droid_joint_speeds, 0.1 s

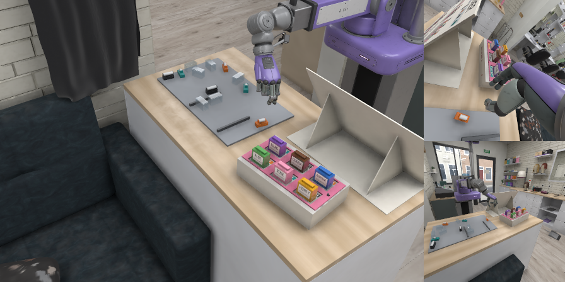R joints -1 94 59 34 -79 -69, 619 114 1046, 1 0 -100, 39 92 0, 32, tips 15 24 122, 24 71 123, 6 71 123, -9 31 78, -19 32 70. Torso joints 709. Base. Camera 1454 959 1869, -44 -61 -65, -82 58 1

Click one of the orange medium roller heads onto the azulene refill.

[0.23, -0.33, 0.001, 0.11, -0.10, -0.67, 0.66, 0.000, 0.000, 0.000, 0.000, 0.000, 0.000, 0.000, 0.000, 0.000, 0.000, 0.000, 0.000, 0.000, 0.000, 0.000, 0.000, 0.000, 0.000, 0.00]
